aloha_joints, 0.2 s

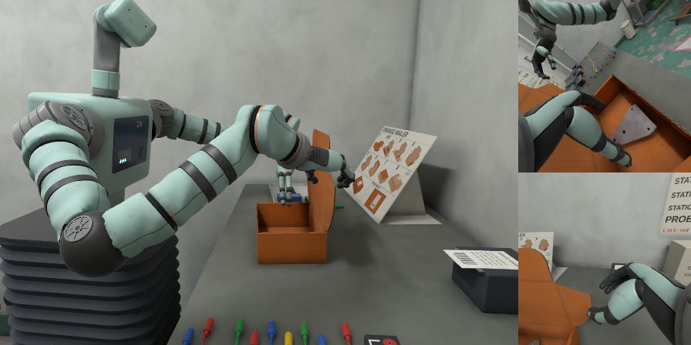R joints 47 49 -12 102 86 -77 81, 592 -183 215, 11 73 -68, 99 -12 3, 35, tips 13 15 104, 17 63 105, 3 63 105. L joints 68 42 -46 96 111 -84 2, 497 39 116, 0 0 -100, -14 99 0, 81, tips 12 8 104, 18 -86 105, 4 -87 105. Torso joints 237. Base. Camera 537 -852 368, -12 97 -20, 99 12 0
[1.187, 0.730, -0.806, 1.683, 1.938, -1.473, 0.032, 1.00, 0.012, 0.008, 0.104, 0.018, -0.086, 0.105, 0.004, -0.087, 0.105, 0.825, 0.854, -0.202, 1.786, 1.502, -1.342, 1.408, 0.44, 0.013, 0.015, 0.104, 0.017, 0.063, 0.105, 0.003, 0.063, 0.105, 0.237, 0.000, 0.000, 0.000]

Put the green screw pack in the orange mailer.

[1.126, 0.838, -0.739, 1.737, 2.018, -1.512, -0.016, 1.00, 0.012, 0.008, 0.104, 0.018, -0.086, 0.105, 0.004, -0.088, 0.105, 0.829, 0.856, -0.203, 1.789, 1.503, -1.346, 1.413, 0.45, 0.013, 0.015, 0.104, 0.017, 0.063, 0.105, 0.003, 0.063, 0.105, 0.236, 0.000, 0.000, 0.000]
